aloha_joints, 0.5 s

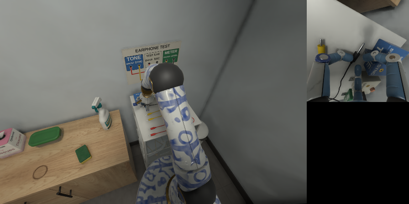R joints -16 39 -7 99 10 27 0, 601 100 16, 26 5 -96, 96 3 26, 26, tips 0 -21 132, 18 11 133, -18 11 133. Torso joints 550. Base. Head -9 48. Camera 18 139 693, 66 -10 -74, -16 -99 0
[-0.275, 0.674, -0.126, 1.730, 0.183, 0.477, -0.001, 0.18, 0.000, -0.021, 0.132, 0.018, 0.011, 0.133, -0.018, 0.011, 0.133, 0.550, 0.000, 0.000, 0.000, -0.156, 0.840]

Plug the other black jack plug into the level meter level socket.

[-0.270, 0.697, -0.119, 1.733, 0.187, 0.450, -0.006, 0.18, 0.000, -0.020, 0.133, 0.018, 0.010, 0.133, -0.017, 0.010, 0.133, 0.550, 0.000, 0.000, 0.000, -0.159, 0.839]
